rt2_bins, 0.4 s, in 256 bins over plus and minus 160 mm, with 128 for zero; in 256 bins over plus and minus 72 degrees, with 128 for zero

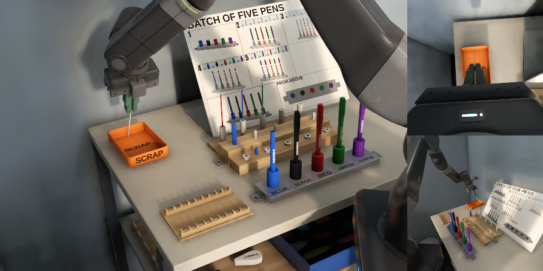R 667 -294 112, 29 -35 -89, -76 -65 0, 4. Camera 257 629 550, 22 -85 -47, -97 -21 -7

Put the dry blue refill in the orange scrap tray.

0 111 148 101 137 136 128 243
